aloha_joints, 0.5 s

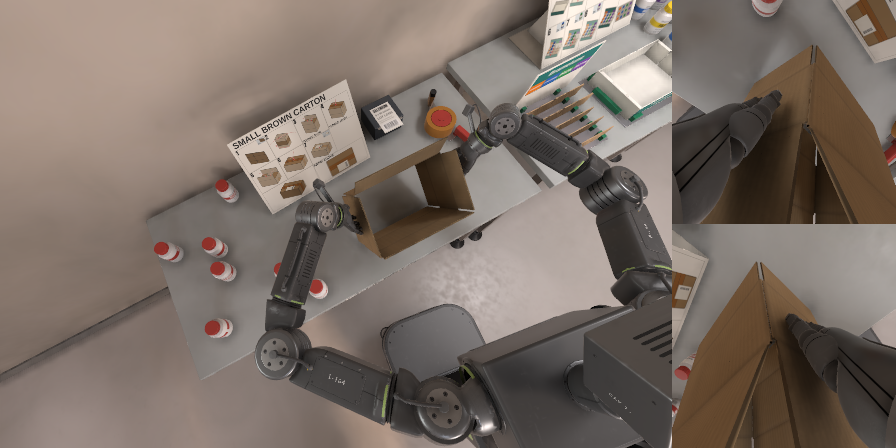R joints 68 34 -61 81 101 -80 124, 563 -55 258, -10 96 -25, 3 -24 -97, 26, tips 47 87 63, 23 122 80, 4 130 84, -15 123 81, -33 103 72. L joints 72 57 -71 96 109 -68 130, 536 155 257, 11 -96 -25, 2 -25 97, 25, tips 46 -87 63, 22 -121 81, 4 -129 85, -14 -122 81, -34 -105 70. Torso joints 750. Base. Camera 243 291 1061, 32 -4 -95, -34 -94 -8
[1.249, 0.991, -1.235, 1.684, 1.898, -1.189, 2.262, 0.31, 0.046, -0.087, 0.063, 0.022, -0.121, 0.081, 0.004, -0.129, 0.085, -0.014, -0.122, 0.081, -0.034, -0.105, 0.070, 1.193, 0.602, -1.061, 1.411, 1.768, -1.403, 2.166, 0.33, 0.047, 0.087, 0.063, 0.023, 0.122, 0.080, 0.004, 0.130, 0.084, -0.015, 0.123, 0.081, -0.033, 0.103, 0.072, 0.750, 0.000, 0.000, 0.000]

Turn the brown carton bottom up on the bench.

[1.343, 0.880, -1.382, 1.336, 2.160, -1.414, 2.196, 0.29, 0.046, -0.087, 0.063, 0.022, -0.121, 0.081, 0.004, -0.124, 0.090, -0.014, -0.119, 0.083, -0.034, -0.104, 0.071, 1.524, 0.368, -1.682, 0.923, 2.359, -1.445, 2.005, 0.27, 0.046, 0.087, 0.062, 0.023, 0.118, 0.084, 0.003, 0.126, 0.089, -0.015, 0.123, 0.081, -0.033, 0.103, 0.072, 0.750, 0.000, 0.000, 0.000]
